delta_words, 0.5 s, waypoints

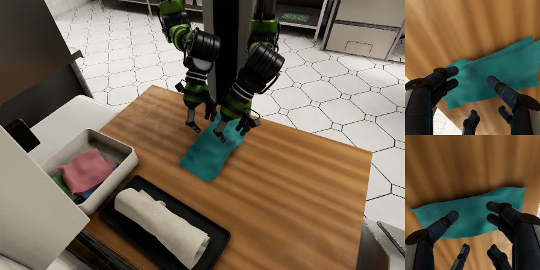R -36 532 563, 12 99 -3, 60 -5 80, 45, tips 0 -31 146, 12 31 146, -12 31 147. L 52 532 505, -5 99 9, -86 0 -51, 46, tips 0 32 145, 12 -31 147, -12 -31 147. Base. Camera 600, -5 72 69, 100 7 0

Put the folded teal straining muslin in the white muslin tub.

R right 7 down 41 near 3 tipnear 1 ccw 7 open 1t500501500i500500500m500500500 L left 10 down 41 away 6 tipaway 1 ccw 22 tipright 2 open 1t500500500i500500500m500500500 B500500500
